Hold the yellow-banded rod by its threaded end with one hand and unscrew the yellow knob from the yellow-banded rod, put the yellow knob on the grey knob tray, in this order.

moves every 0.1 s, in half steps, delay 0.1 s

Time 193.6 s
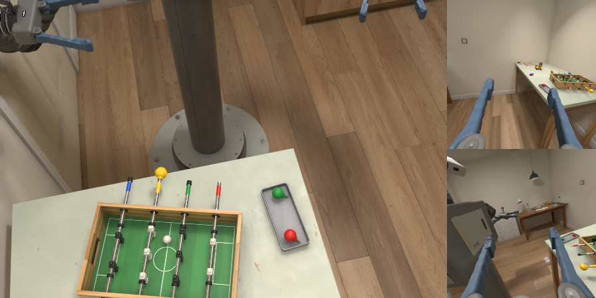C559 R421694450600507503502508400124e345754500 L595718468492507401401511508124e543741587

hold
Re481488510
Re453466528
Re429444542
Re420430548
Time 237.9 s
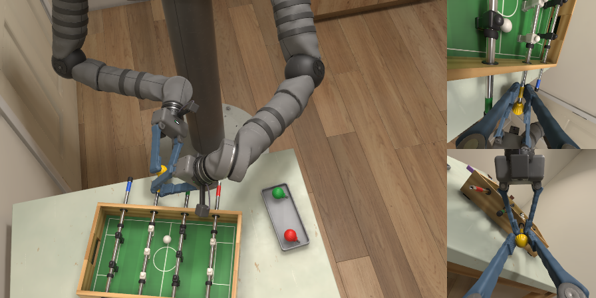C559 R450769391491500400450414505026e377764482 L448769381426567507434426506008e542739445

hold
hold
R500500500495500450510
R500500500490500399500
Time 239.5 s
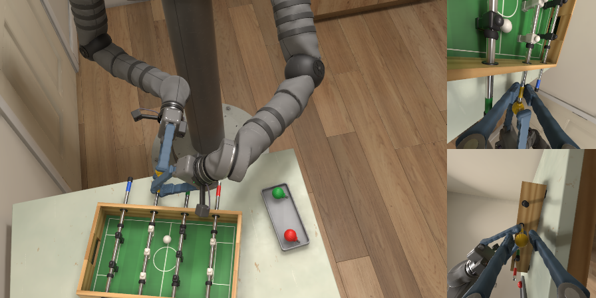C559 R450768391491500400481598502036e391776509 L448769381426567507434426506008e542739445

R500500500485500353500e547506545
R500500500485500353500e548504543
R500500500485500353500e548502541
R500500500485500353500e547500539
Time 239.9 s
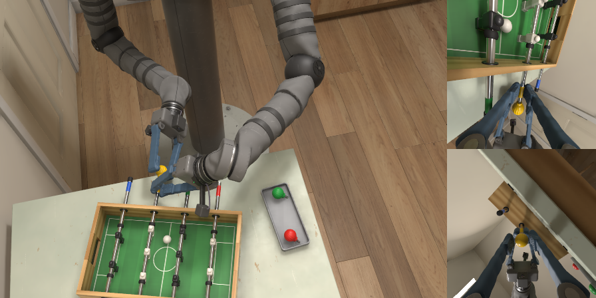C559 R450768391491500400564576494036e400777517 L448769381426567507434426506008e542739445

R500500502485500353500e547498537
R500500502485500353500e548498535
R500500500486500351500e548496533
R500500500486500351500e546494531
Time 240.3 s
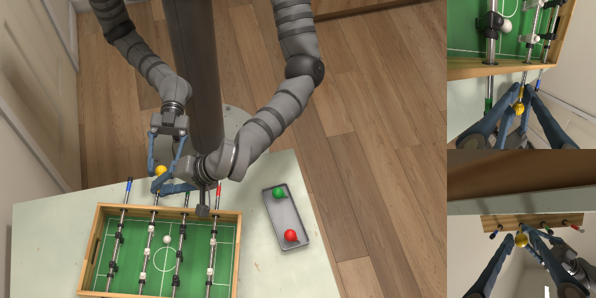C559 R450768391491500400600497491036e408777524 L448769381426567507434426506008e542739445

R500500500485500353500e545492528
R500502500488500370464e538492523
R500500500494500452500
R500500500504500546500
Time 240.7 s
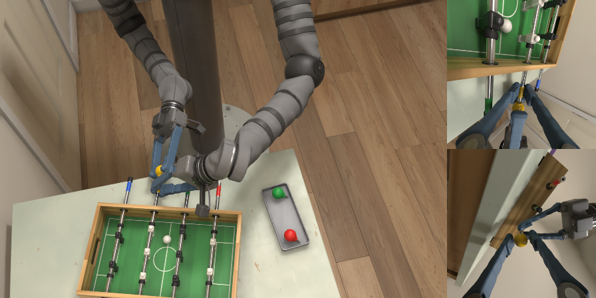C559 R450768391491500400561421494036e416776529 L448769381426567507434426506008e542739445

R500500500511500617500
R500498500513500642500e455508472
R500498500515500647500e450506466
R500498500514500649500e449506464
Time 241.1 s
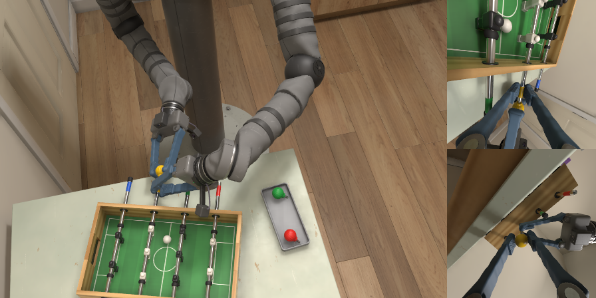C559 R450769391491500400590456492026e412776527 L448769381426567507434425506008e542739445

R500498500514500649500e451504464
R500498498515500647500e453502463
R500500498515500647500e451500461
R500500498515500647500e452498459
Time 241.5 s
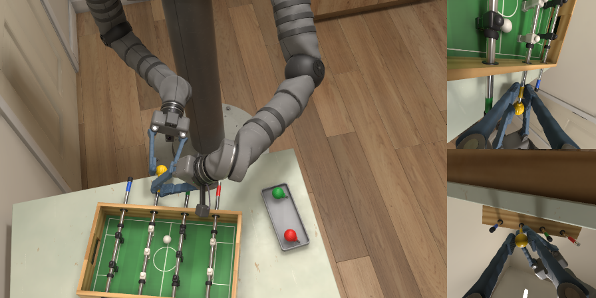C559 R450769391491500400590543492026e404777520 L448769381426567507434426506008e542739445

R500500500514500649500e452496457
R500500500515498647500e453494455
R500500498515498647500e453492453
R500500498515500647500e456490449
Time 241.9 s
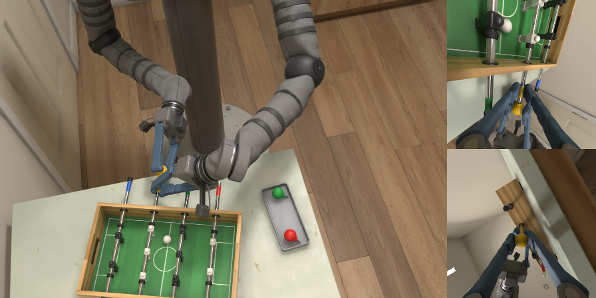C559 R450769391491500400522598498026e395776513 L448769381426567507434426506008e542739445

R500500498514500649500e458486448
R500500498514500649500e459484446
R500500498515500647500e461482446
R500500498515500647500e463480445
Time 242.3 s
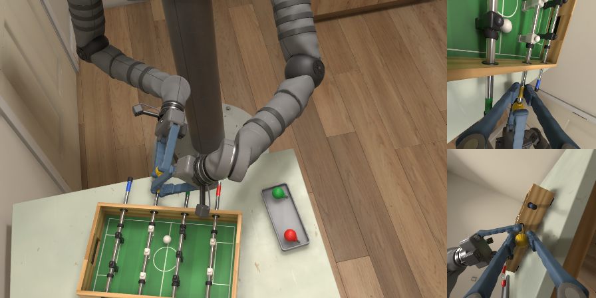C559 R450769391491500400438578506026e388774504 L448769381426567507434426506008e542739445

R500500498515500647500e465478445
R500500498515500647500e467476444
R500500498515500647500e470474442
R500500498515500647500
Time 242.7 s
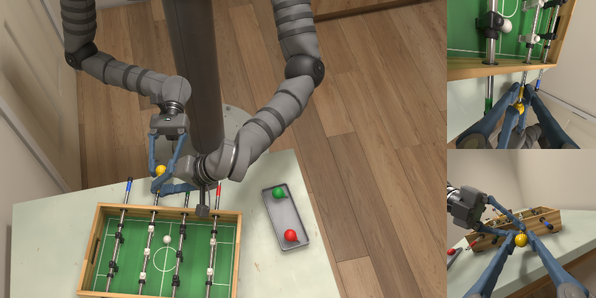C559 R450769391491500400400500509026e382771494 L448769381426567507434426506008e541739445

R500500498515500647500
R500500498514500638500
R500500498511500599500
hold
